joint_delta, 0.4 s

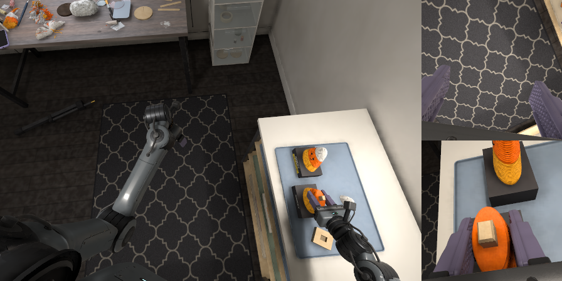R joints 29 67 -85 99 11 -8 -118, 459 -304 113, 68 39 -63, 50 -87 0, 41. L joints 0 1 2 100 33 -97 135, 433 302 119, 8 -4 -100, -16 -99 3, 94. Torso joints 674. Base. Camera 210 24 901, 33 16 -93, 43 -90 0

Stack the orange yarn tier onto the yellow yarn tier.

R499500499499501501500518 B500500500
